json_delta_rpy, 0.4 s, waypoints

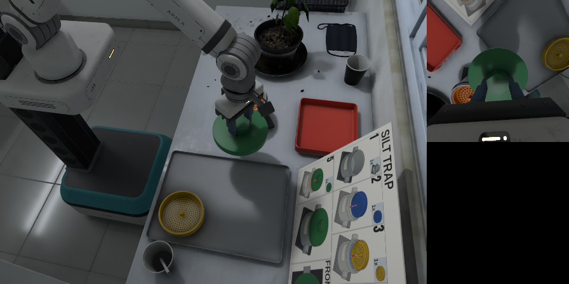R 657 -153 166, -1 1 -100, -59 -81 0, 44. Base. Camera 746 -618 819, -19 51 -84, 97 21 -9

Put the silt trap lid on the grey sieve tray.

{"arm": {"position": {"x": 10.2, "y": -105.3, "z": -58.6}, "rotation": {"roll": -0.5, "pitch": 0.1, "yaw": -11.8}, "grip": 0.32}, "base": {"forward": 0.1, "left": 0.0, "turn_left": 0.0}}
